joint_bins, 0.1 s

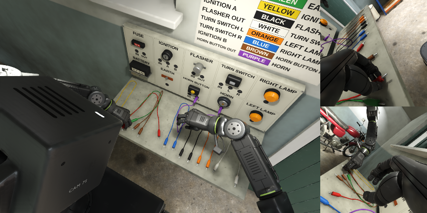R joints 40 46 -52 107 111 -51 -67, 440 -48 171, 7 49 -87, -10 87 49, 21, tips 13 22 104, 20 56 105, 6 56 105, -8 33 56, -18 32 50. L joints 67 67 -106 111 98 -29 -51, 380 209 23, 0 -1 -100, -21 98 -1, 7, tips 12 -29 105, 20 -48 106, 6 -48 106, -8 -35 48, -18 -35 43. Torso joints 765. Base. Camera 80 -153 868, 47 27 -84, 49 -87 -1

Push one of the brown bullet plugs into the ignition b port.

128 128 128 128 128 128 128 67 128 128 128 128 128 128 128 128 128 128 128 128 128 128 128 127 127 128 127 129 129 127 0 127 134 130 129 126 129 129 125 130 128 128 128 129 128 129 128 128 128 128
